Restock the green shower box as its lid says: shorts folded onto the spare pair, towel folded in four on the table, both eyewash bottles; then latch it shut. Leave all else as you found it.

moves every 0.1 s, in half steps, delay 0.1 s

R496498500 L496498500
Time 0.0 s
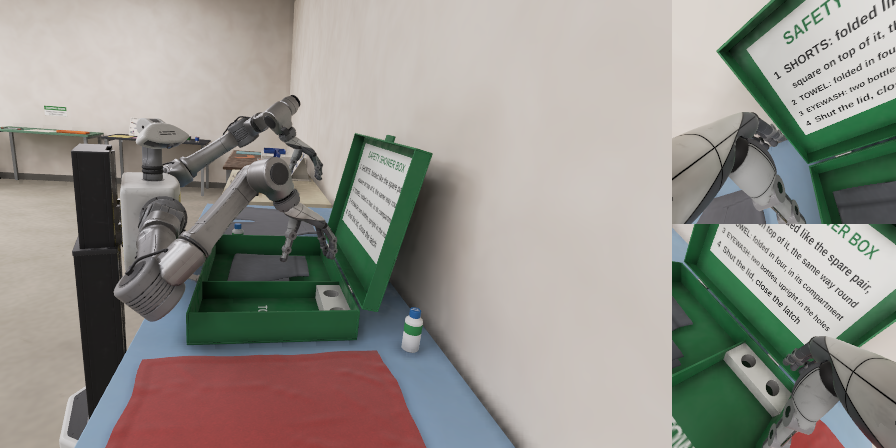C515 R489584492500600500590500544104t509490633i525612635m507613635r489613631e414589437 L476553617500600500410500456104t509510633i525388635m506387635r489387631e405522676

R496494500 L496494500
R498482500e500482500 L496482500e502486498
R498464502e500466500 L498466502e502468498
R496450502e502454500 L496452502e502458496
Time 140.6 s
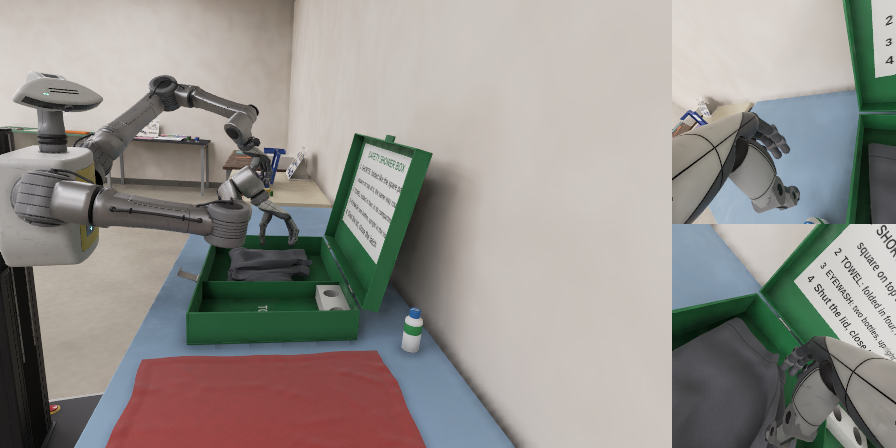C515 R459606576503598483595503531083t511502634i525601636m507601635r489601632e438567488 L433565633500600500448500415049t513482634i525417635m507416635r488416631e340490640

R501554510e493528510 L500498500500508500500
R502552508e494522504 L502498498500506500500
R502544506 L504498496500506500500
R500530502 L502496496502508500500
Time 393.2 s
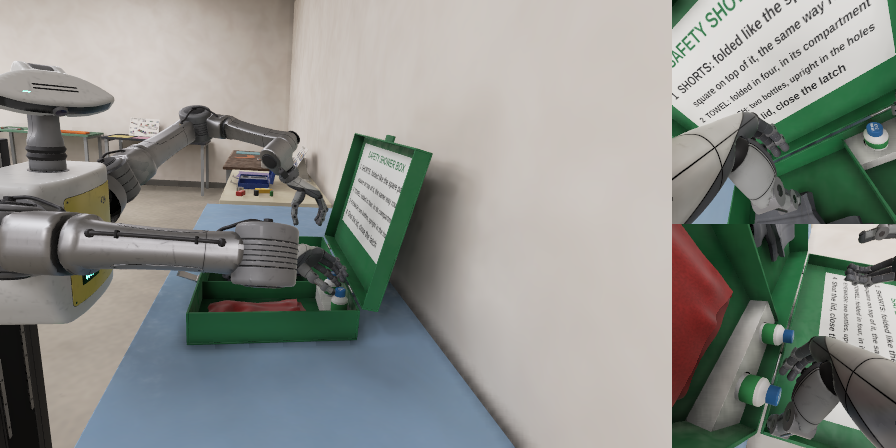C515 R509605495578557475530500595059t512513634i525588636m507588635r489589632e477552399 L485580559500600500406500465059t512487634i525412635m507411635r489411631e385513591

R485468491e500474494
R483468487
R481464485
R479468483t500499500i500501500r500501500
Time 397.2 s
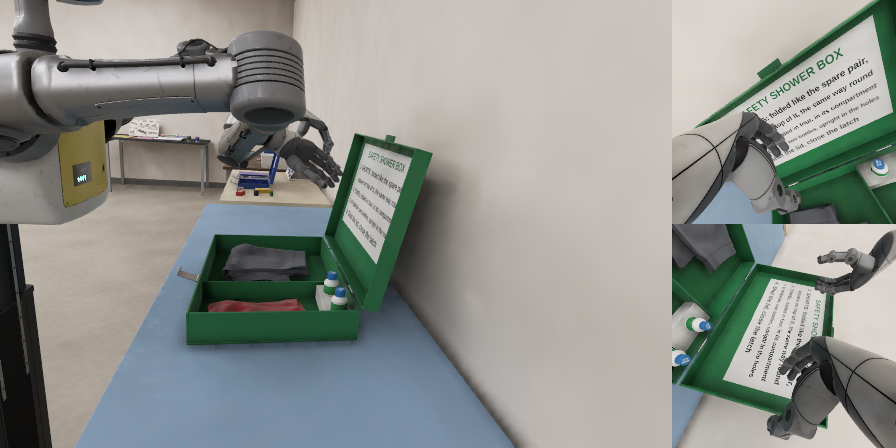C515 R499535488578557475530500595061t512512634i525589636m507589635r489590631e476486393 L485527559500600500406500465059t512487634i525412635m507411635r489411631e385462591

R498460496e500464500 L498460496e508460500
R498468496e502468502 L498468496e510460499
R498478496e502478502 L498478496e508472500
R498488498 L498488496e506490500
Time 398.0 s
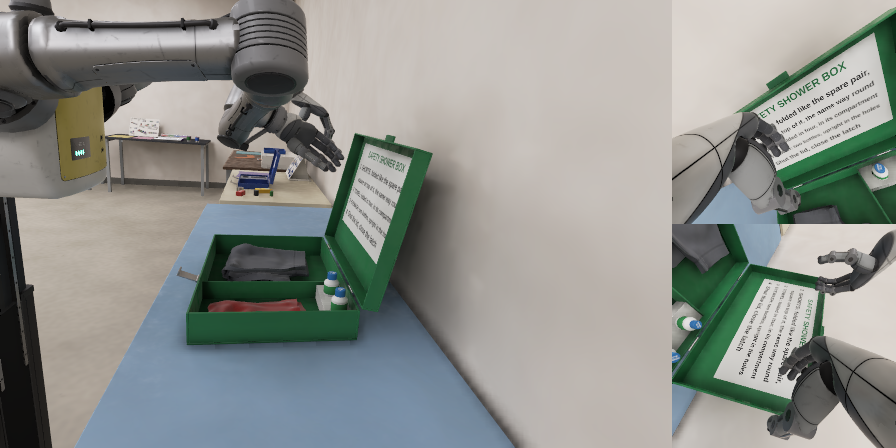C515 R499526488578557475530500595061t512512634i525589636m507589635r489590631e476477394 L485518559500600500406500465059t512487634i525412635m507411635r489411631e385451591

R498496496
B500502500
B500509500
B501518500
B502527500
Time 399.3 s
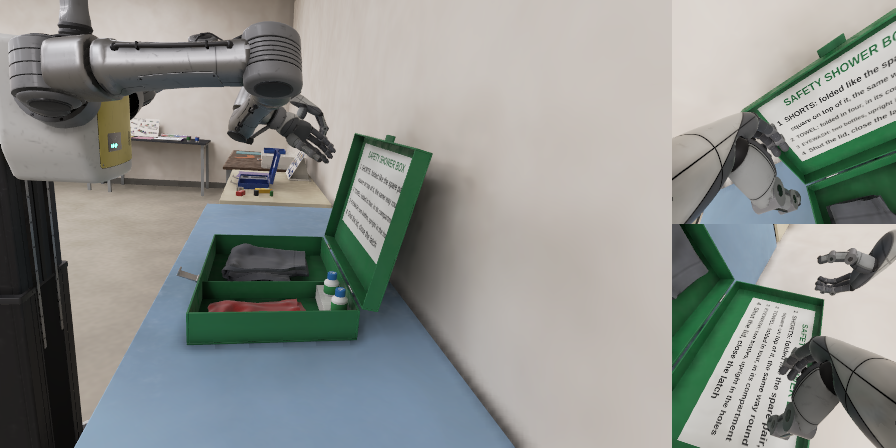C515 R494526528578557475530500595061t512512634i525589636m507589635r489590631e471477434 L480518599500600500406500465059t512487634i525412635m507411635r489411631e379451631

B503559500
B503557500
B503552500
B503546500
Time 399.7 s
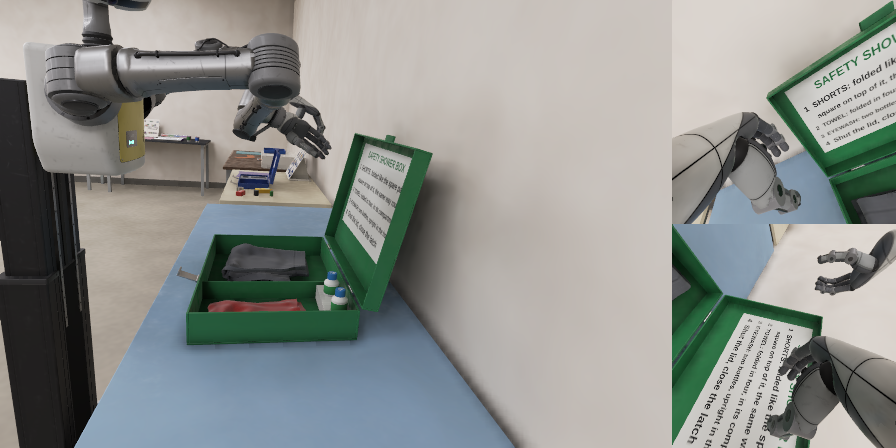C515 R490526557578557475530500595061t512512634i525589636m507589635r489590631e468477459 L476518628500600500406500465059t512487634i525412635m507411635r489411631e376451656

B502540501
B501533501
B501524500
B501515500
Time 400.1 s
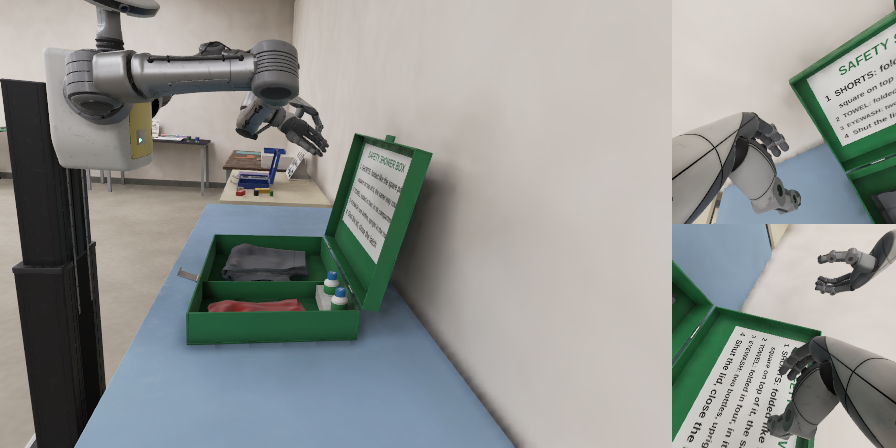C515 R488526573578557475530500595061t512512634i525589636m507589635r489590631e466477476 L474518644500600500406500465059t512487634i525412635m507411635r489411631e374451674

hold
hold
hold
hold
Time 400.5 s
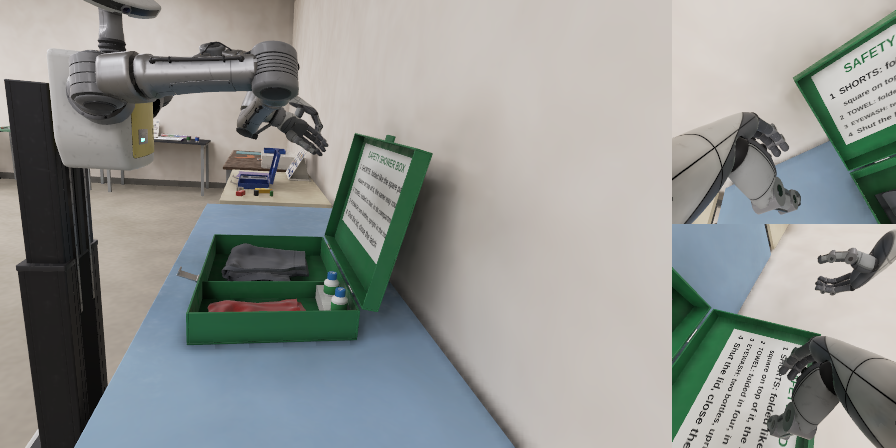C515 R488526575578557476530500595061t512512634i525589636m507589635r489590631e465477480 L474518646500600500406500465059t512487634i525412635m507411635r489411631e373451677

hold
hold
hold
hold
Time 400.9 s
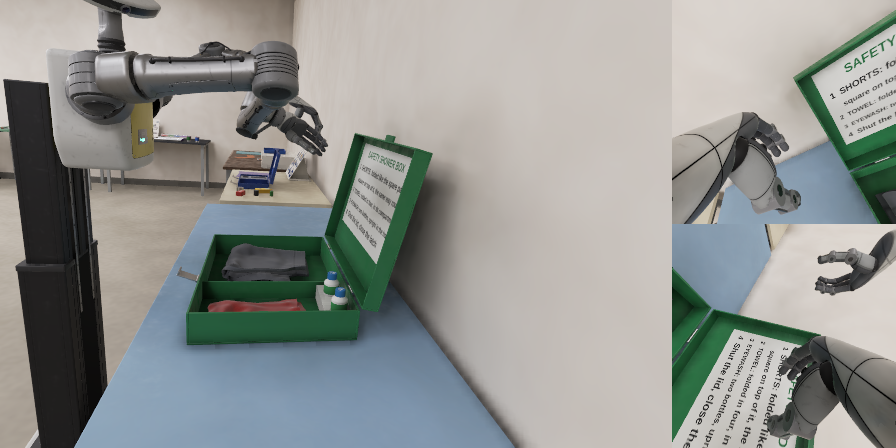C515 R487526575578557476530500596061t512512634i525589636m507589635r489590631e465477481 L473518647500600500407500464059t512487634i525412635m507411635r489411631e373451677

hold
hold
R500480492506510506500t500502500r500499500 L480498503500498500500
R503462490513518513500i500498500m500498500r500498500 L463500510
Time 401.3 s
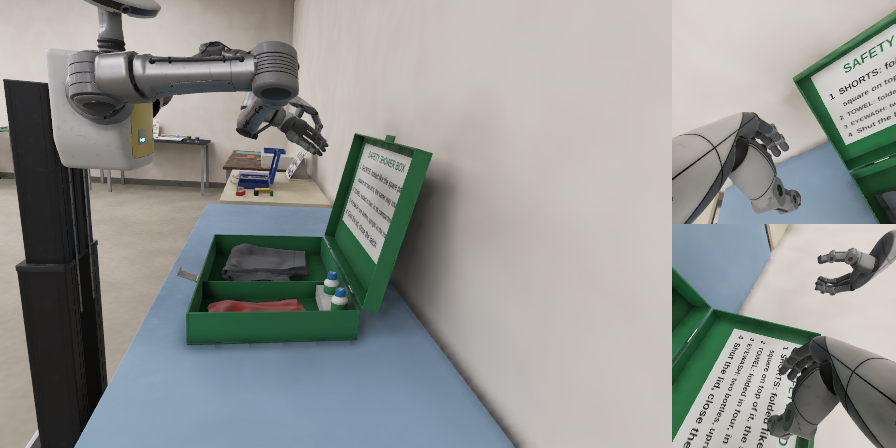C515 R488526575578557476530500595061t512512634i525589636m507589635r489590631e465477480 L473518646500600500406500465059t512487634i525412635m507411635r489411631e373451677

R505454488515522515500t500504500m500499500 L455500511500496500500
R505456486513522515500t500509500i499495500m500497500r500497500 L456498509500496500500
R509458483513522515500t500501500i500498500r500498500 L458498506500496500500
R515460481515522515500t500505500i500496500m500497500r500497500 L458500506
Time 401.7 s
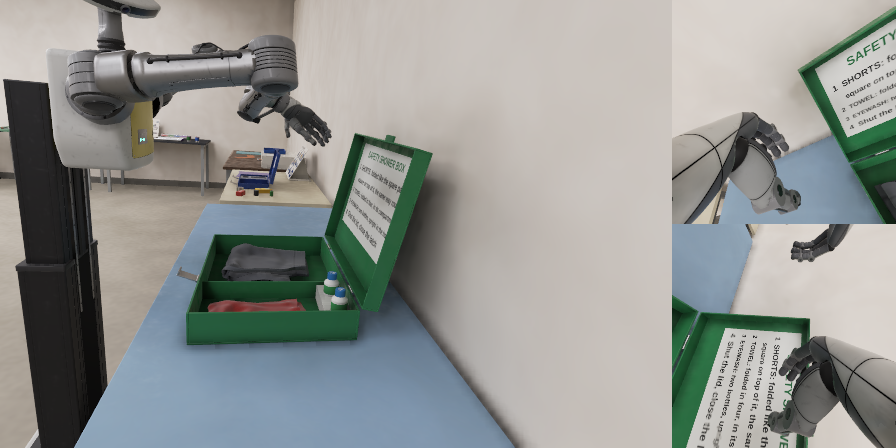C515 R489517572566569470546495589052t513518634i525586636m507587635r489587632e465474479 L464518649501600500408501462059t512487634i525412635m507411635r489411631e365452680

R517462483515522515500t500498500i500499500e497484490 L458500508500496502500
R515464483515522515500t500500501i500498500e496482496 L458500508500496502500
R515464485515522515500t500499500m500498500r500499500 L458500508500496500500
R517466485515522515500t500501500i500498500r500498500 L457500511500496500500
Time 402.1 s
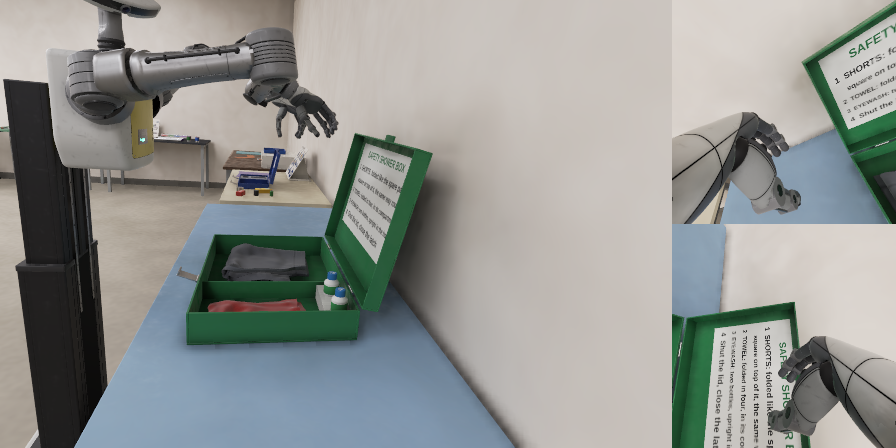C515 R492510569552579469560492579051t513518634i525584636m507585635r489585632e464470476 L456519651501600500409501460059t512487634i525412635m507411635r489411631e357454682

R519468483513522515500t500503500m500499500 L456498509
R521470483513522515500t500508499i500496499m500498499r500497500 L458500508500496502500
R521474483515522515500t500501500i500499500m500499500 L458500508
R523476483515522515500t500505499i500496500m500497500r500497500 L458500508500496500500
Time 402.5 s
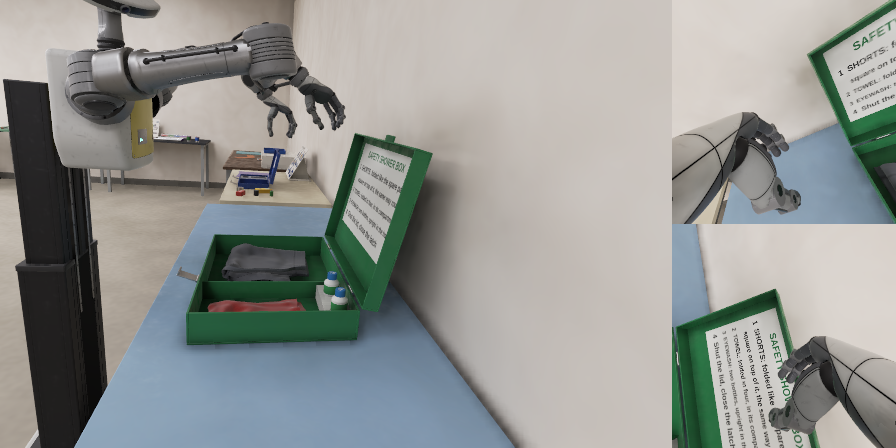C515 R496504566537588470574492567043t514523634i525581635m506583635r489583632e464468475 L447519654501600500410501457059t512487634i525412635m507411635r489411631e348456683

R527476482513522515500t500498500i500500501m500500501 L458500508500496500500
R535476482513522515500t500500501i500498500m500497500r500498500 L458500508500496502500
R545478481515520513500t500503500i500498500m500499500 L456500509500496502500
R553480479515520513500t500500501i500498500r500498500 L458500508
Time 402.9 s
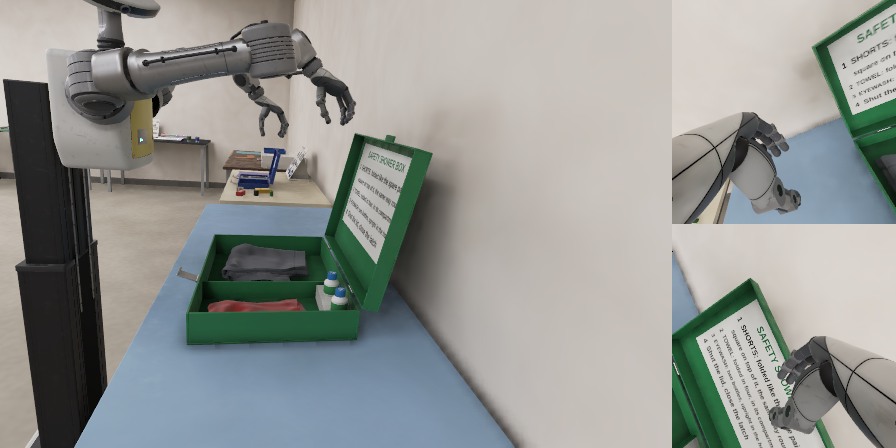C515 R502499563521594475584496554042t514522634i525579636m506581635r489580632e463468474 L438520656500600500411500454059t512487634i525412635m507411635r489411631e338459683

R559480481513520513500t500502500m500499500 L458500508500498500500
R563480482513520513500i500499500m500498500r500498500 L458498508500496500500
R563482486515522513500t500503500i500498500m500499500e499494518 L456500509
R561486488515522513500t500502500m500499500r500498500e500496526 L457500511500496502500
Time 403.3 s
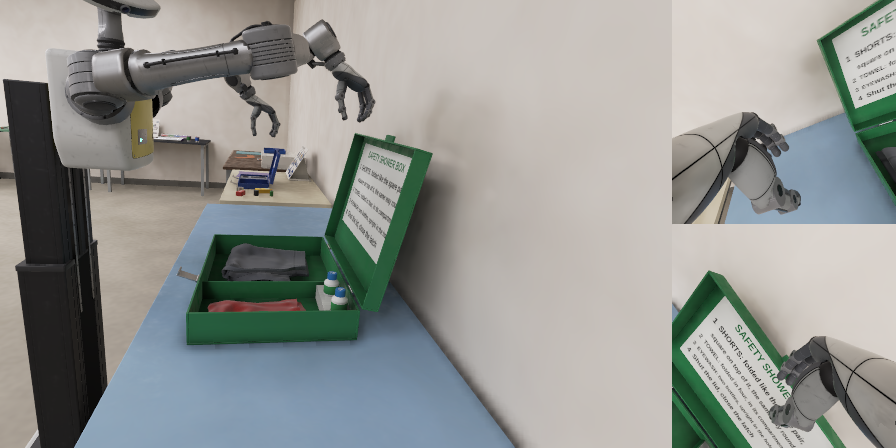C515 R515496560507598482592501540038t514524634i525577636m506579635r489578632e463468475 L430520659501600500412501452059t512487634i525412635m507411635r489411631e328463683

R558488491513520513500 L457500511500496502500
R554492495513518511500i500499500m500498500 L462498508500496500500
R546496501510514507500m500497500r500499500 L476498503
R540500502506508504500m500499500 L490498499
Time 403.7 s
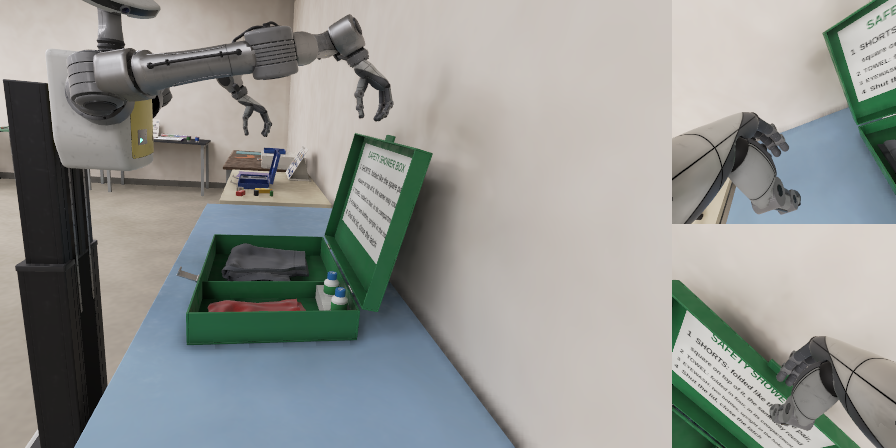C515 R527494560494599492596508526035t514526635i525576636m506578635r489576632e463467481 L421520661501600500414501450059t512487634i525412635m507411635r489411631e318466681

R538502504502504500500t500502500i500499500
R538504504502504500500t500501500m500499500r500499500
R536506504502504500500m500498500
R532510502502504500500
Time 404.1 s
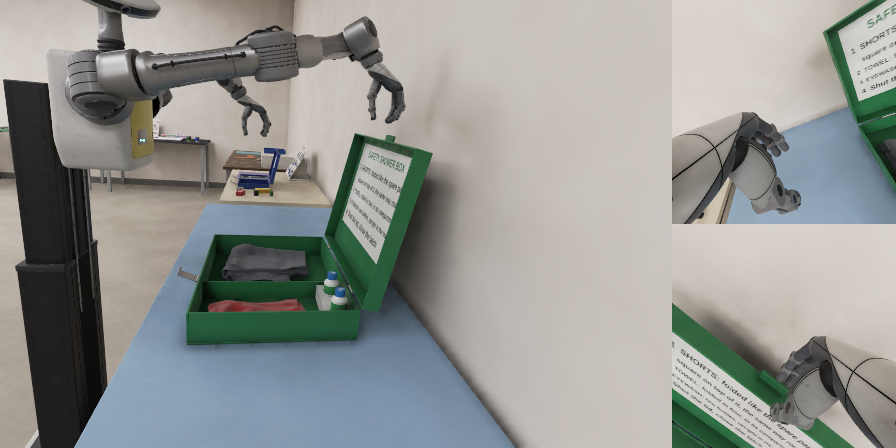C515 R536495561491599494597510523032t515527635i525575636m506576635r489575631e463468489 L421520661500600500414500450059t512487634i525412635m507411635r489411631e317467681

R530512502504504500500m500498500
R530514502504504502500t500501500i500499500r500499500
R530516502502504502500
R526518502502504500500
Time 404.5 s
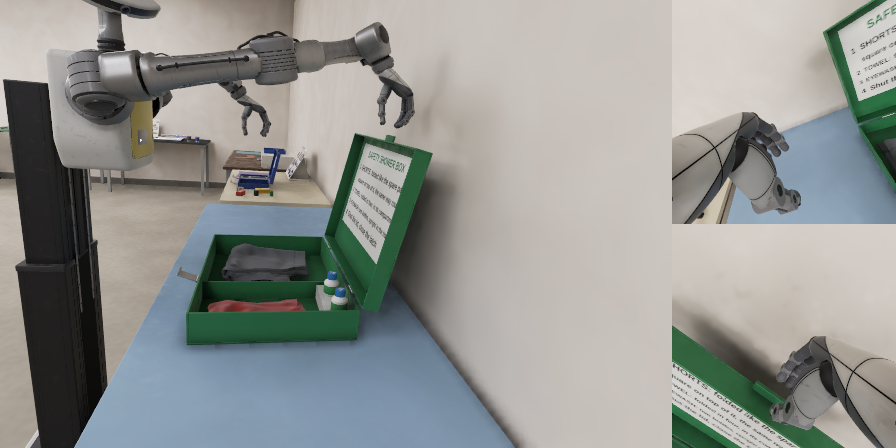C515 R543498562489599497597512520031t515527635i525574636m506574635r489575631e462469497 L421520661500600500414500450059t512487634i525412635m507411635r489411631e317467681

R514510501
hold
hold
hold
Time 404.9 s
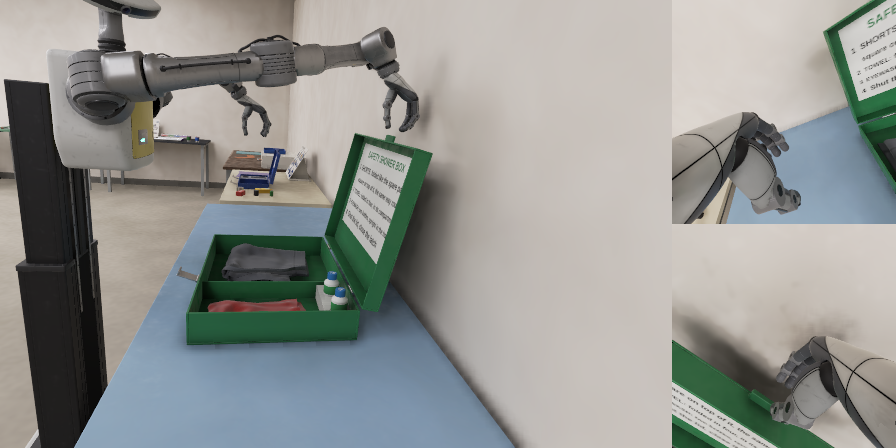C515 R547501563488599498597512519030t515528635i525574636m506574635r489574631e461470504 L421520662500600500414500450059t512487634i525412635m507411635r489411631e317467681

hold
hold
R494502498
hold
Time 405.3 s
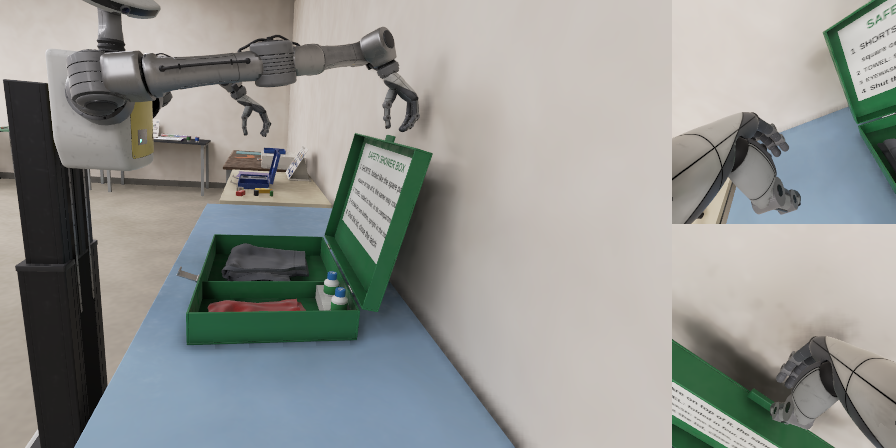C515 R547500563489599498598511519030t515528635i525574636m506574635r489574631e461470504 L421520661500600500414500450059t512487634i525412635m507411635r489411631e317467681

L500498496
hold
L498498496
hold
R494502496t500501500i500499500m500499500r500499500
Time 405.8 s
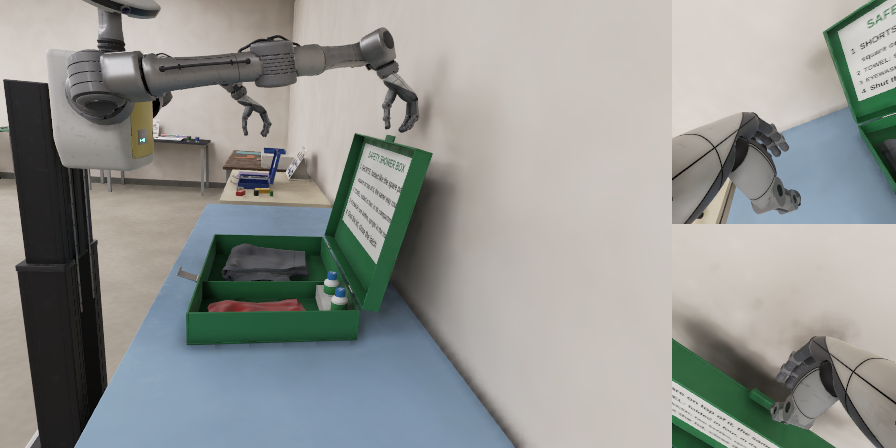C515 R547501563489599498598511519030t515528635i525574636m506574635r489574631e461470503 L421520661500600500414500450059t512487634i525412635m507411635r489411631e317467681

R492512494
R490518493t500502500i500498500m500497500r500498500
R490518493t501506499i500497499m500499500
R492514494t500502500i500498500m500499500
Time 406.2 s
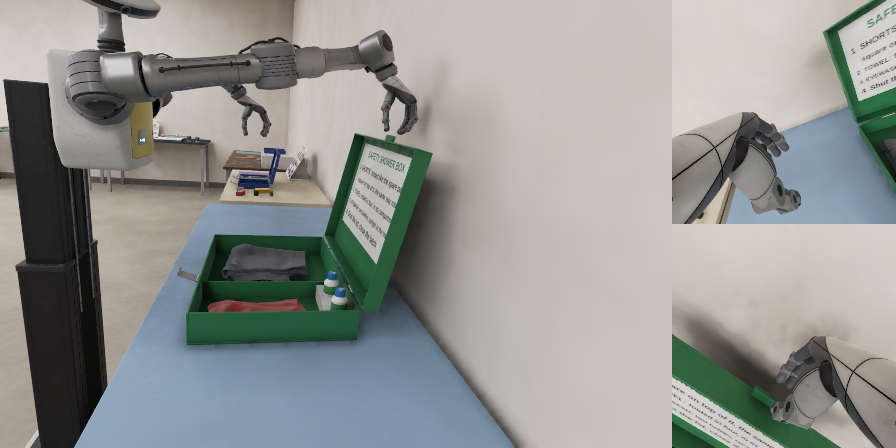C515 R546503563489599497598511519028t515529635i525572636m506573635r489573631e462472500 L421520661500600500414500450059t512487634i525412635m507411635r489411631e317467681

R492512496t500502499r500498500
R492510496t500508498i500495499m500497499r500497500
R492508496t500501500i500499500m500499500r500499500
R492508496t500501501i500497500m500496500r500497500e502500506
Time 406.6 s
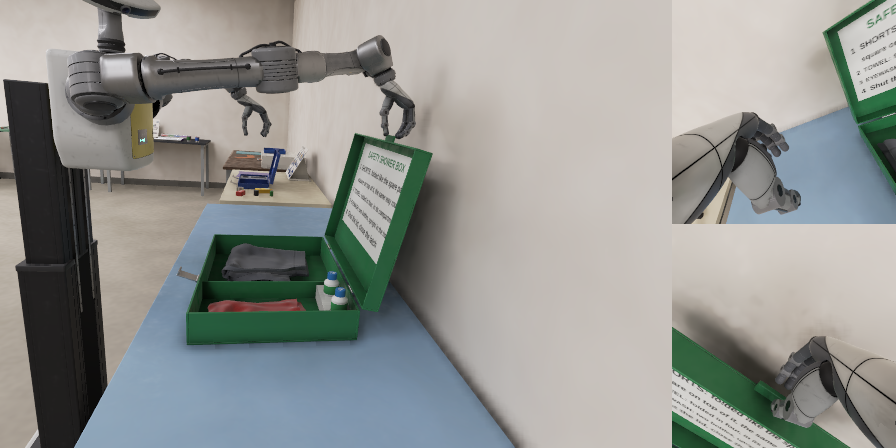C515 R545506563489599497598511519021t516533634i525570635m506571635r489570631e463474498 L421520661500600500414500450059t512487634i525412635m507411635r489411631e317467681

R494506494t500503499i500497499m500499500e500498504 Le510502503
R494504494t500499500i500499500r500499500
Rt500501500i500499500m500498500r500498500
R496502496t500506499i500498500m500498500
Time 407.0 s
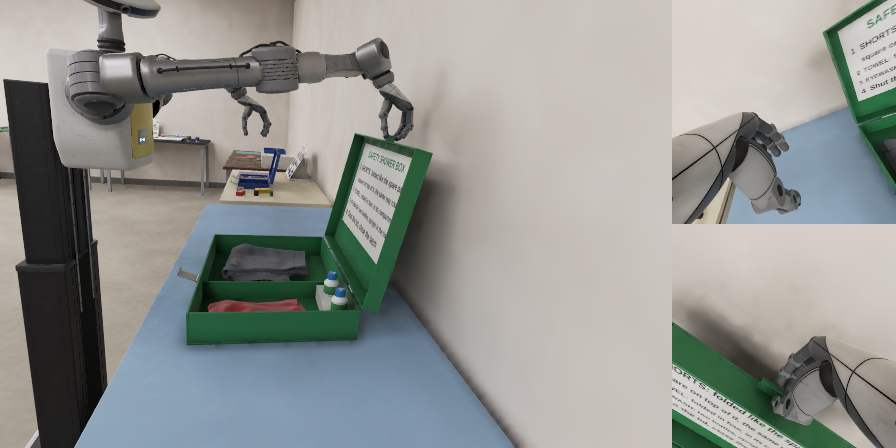C515 R544508562489599497598511519015t516537633i525566634m506569635r489568631e463474496 L421520661500600500414500450059t512487634i525412635m507411635r489411631e318467681

Rt502519494i499491497m500495498
R496498496t500499501i500500501m500499501
Rt500502499i500499500m500499500r500497500
Rt500505498i500497499m500499500r500496500
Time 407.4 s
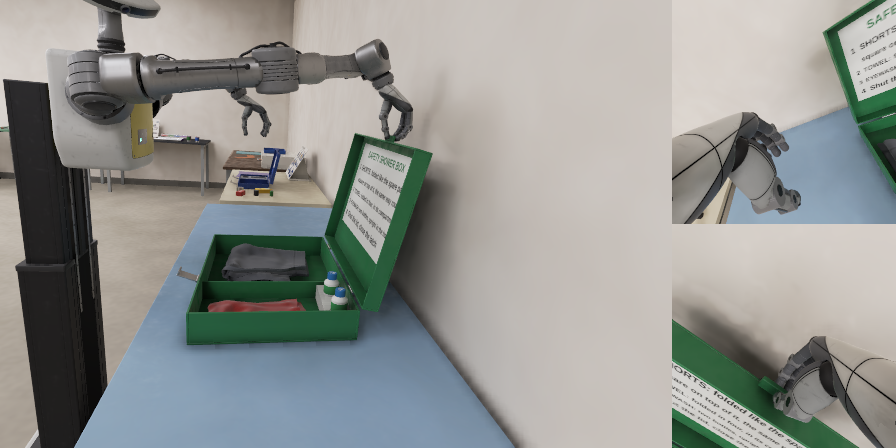C515 R544508562489599497598511519006t517541633i524563634m506565634r489566631e463475495 L421520661500600500414500450059t512487634i525412635m507411635r489411631e317467681

Rt499496501i500502500m500500501r500501500
Rt499494502m500501501
Rt499493502i500504501
Rt499497501i500501501
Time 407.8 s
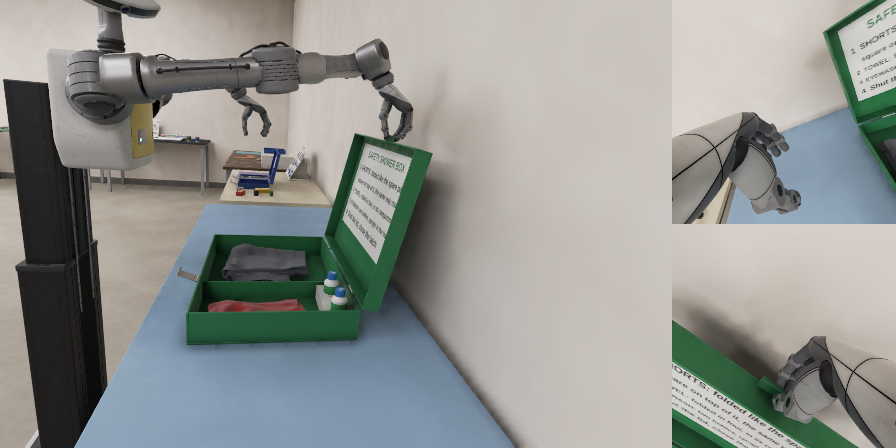C515 R544508562489599498598511519011t516538634i525565635m506566636r489566631e463475495 L421520661500600500414500450059t512487634i525412635m507411635r489411631e318467681

hold
Rt500501500
R498498496
hold
R494496496
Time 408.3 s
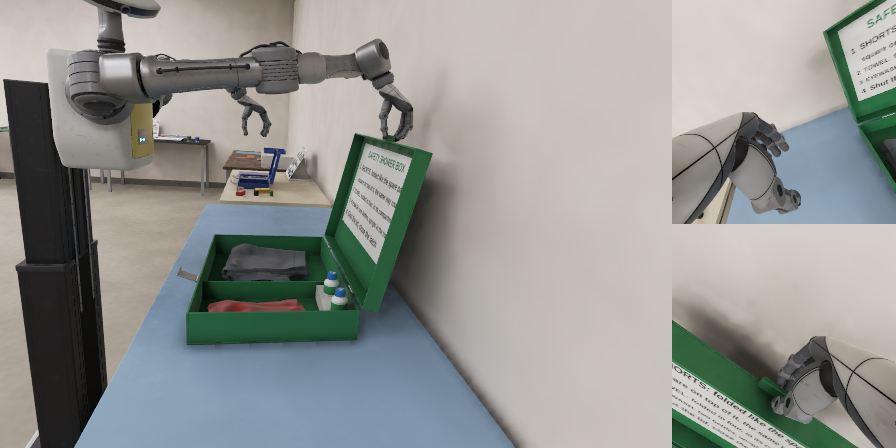C515 R544508562489599498598511519015t516535635i525566636m506566636r489567631e463475495 L421520661500600500414500450059t512487634i525412635m507411635r489411631e317467681

R490496495
R484494493502500498500
R477494491502502496500
R469492490r500499500
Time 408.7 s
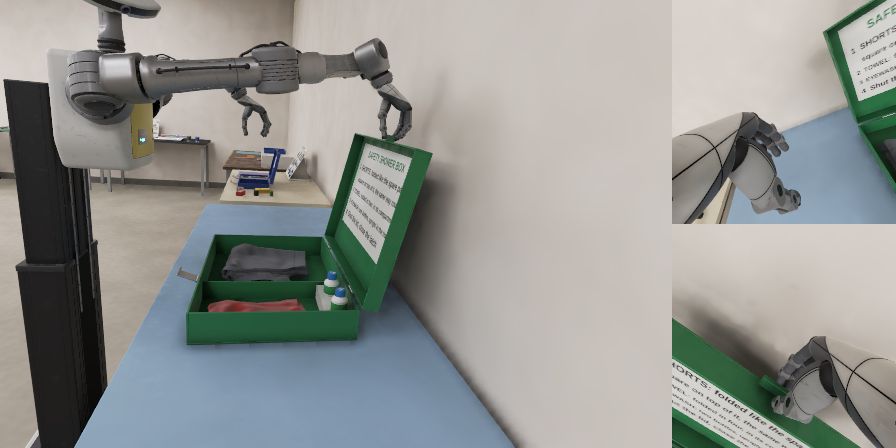C515 R543508562490599498598511519015t516535635i525566636m506567636r489567632e464475493 L421520661500600500414500450059t512487634i525412635m507411635r489411631e317467681

R465490490500500496500i500499499m500499499
R461490490502500494500m500498499
R459490488502500494500i500498499r499499499
R455492489502500496500
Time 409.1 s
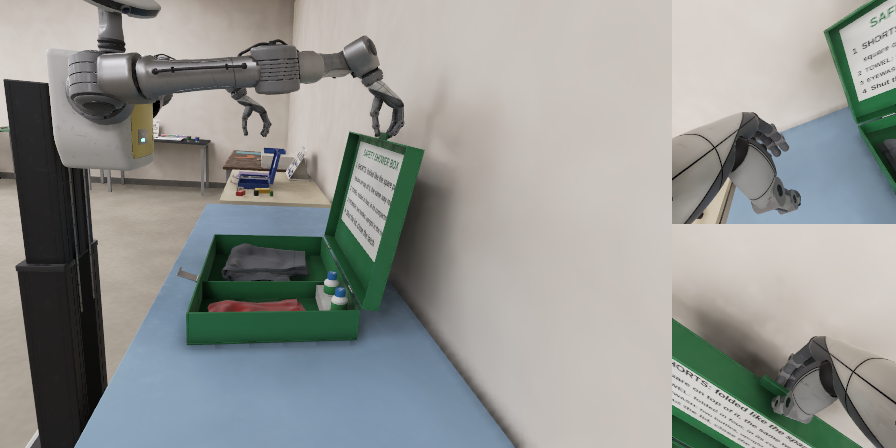C515 R537506561494600499598506518015t516535635i525566635m506567635r489567632e465475484 L421520661500600500414500450059t512487634i525412635m507411635r489411631e317467681

R453492489502500496500
R453492489502500494500
R453492489502498494500e498496468
R455494489502498496500
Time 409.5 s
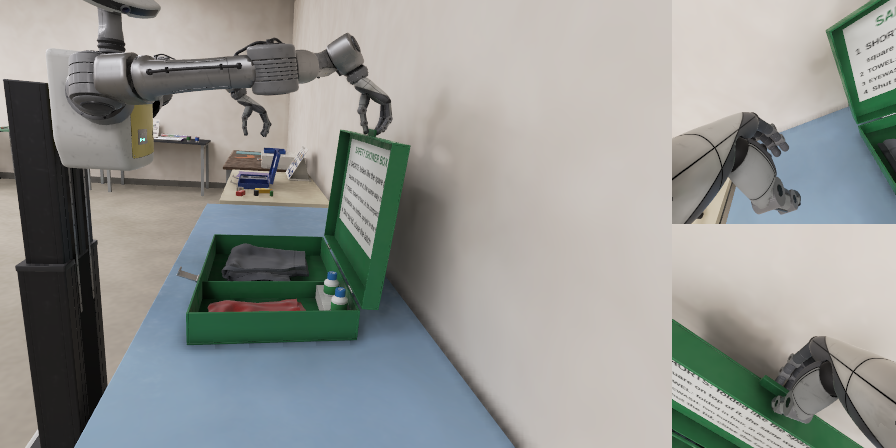C515 R528505559499600500598501518014t516535635i525565635m506566635r488566631e465476475 L421520661500600500414500450059t512487634i525412635m507411635r489411631e317467681

R461496488500500496500r501500501
R469496492500500496500
R478498493i501500500
hold
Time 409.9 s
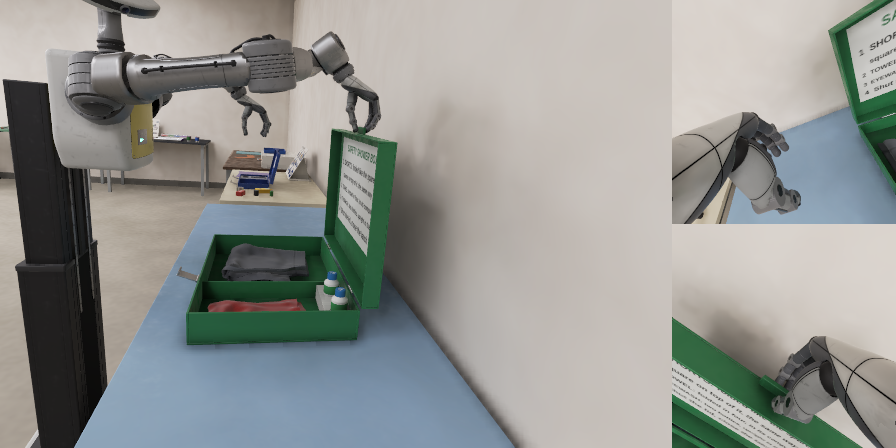C515 R520504558504600500598496519014t516535635i525565635m506565635r489566632e464475469 L421520661500600500414500450059t512487634i525412635m507411635r489411631e317468681

Ri500500501
Rm500500501
Ri499500500
R496498496
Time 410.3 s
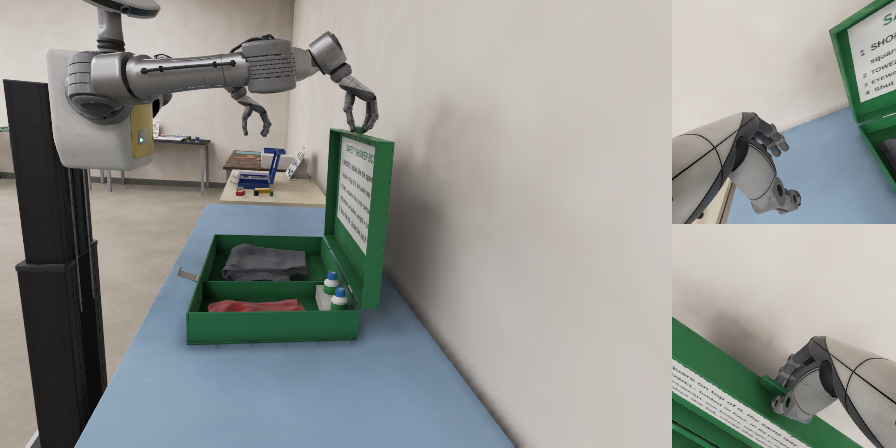C515 R519504558503600500598497519014t516535635i525566636m506566636r489566632e464475469 L421520661500600500414500450059t512487634i525412635m507411635r489411631e318468681

R488496495502500498500
R482496493m500500499
R471496492500500496500
R463496490500500494500
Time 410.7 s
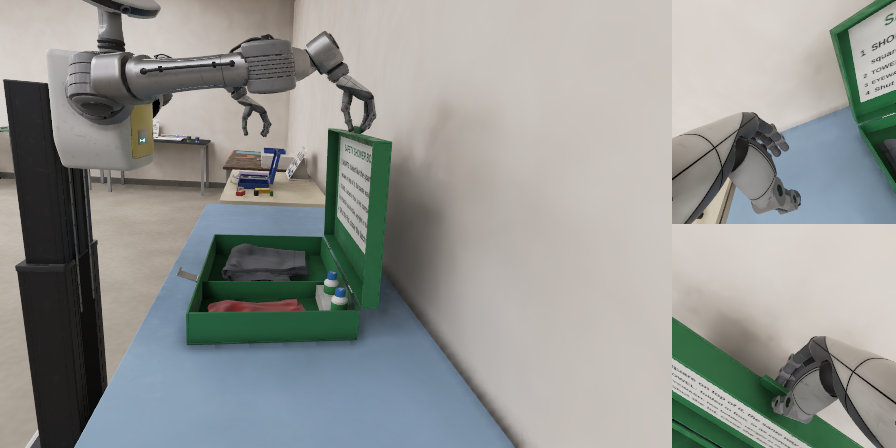C515 R516504557505600501598495519015t516535635i525566635m506566636r489566632e464476467 L421520661500600500414500450059t512487634i525412635m507411635r489411631e317468681

R457498490502500494500
R455500489502500494500
R453500487502500494500
R453502489502500494500
